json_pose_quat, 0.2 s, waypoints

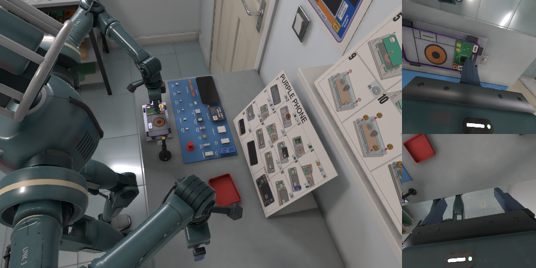R 358 -320 281, 0 0 -100, 0 -100 0, 110. L 336 294 34, 0 0 -100, 2 100 0, 0. Base. Camera 302 -531 1004, 16 55 -82, 97 -22 4
{"right": {"position": [0.358, -0.320, 0.281], "rotation": [0.000, -1.000, 0.000, 0.000], "gripper": 0.110}, "left": {"position": [0.336, 0.294, 0.034], "rotation": [0.002, 0.008, 1.000, 0.001], "gripper": 0.000}, "base": [0.000, 0.000, 0.000]}

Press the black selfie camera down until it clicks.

{"left": {"position": [0.336, 0.294, 0.031], "rotation": [0.003, 0.009, 1.000, 0.001]}}
